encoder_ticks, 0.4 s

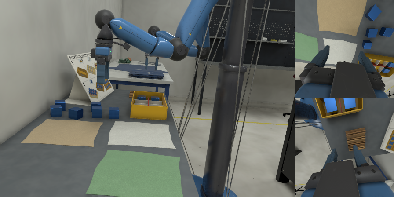R joints 7 -18 132 0 -114 -98, 307 -243 1002, 0 0 -100, 100 1 0, 53. L joints 16 17 96 0 -113 -16, 511 339 1019, 0 0 -100, 0 -100 0, 94. Torso joints 822. Base. Camera 347 1302 1193, -2 -97 -25, -100 0 7
2128,1843,3551,2050,751,938,53,2230,2242,3144,2048,757,1866,94,822,0,0,2048

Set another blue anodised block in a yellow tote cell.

2128,1843,3551,2050,751,938,53,2165,2195,3161,2048,788,1968,83,822,0,0,2048
